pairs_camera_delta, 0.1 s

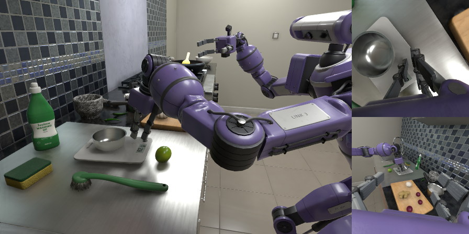R 160 -315 1068, -69 40 -60, -71 -23 66, 128. L -136 53 789, -31 81 49, 53 -28 80, 15. Camera 382, 1 -93 -36

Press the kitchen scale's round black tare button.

R: position x=-1 y=+0 z=+0 | L: position x=+3 y=-6 z=-7 rotation rx=-0.5 ry=-0.5 rz=+0.0 grip=+40
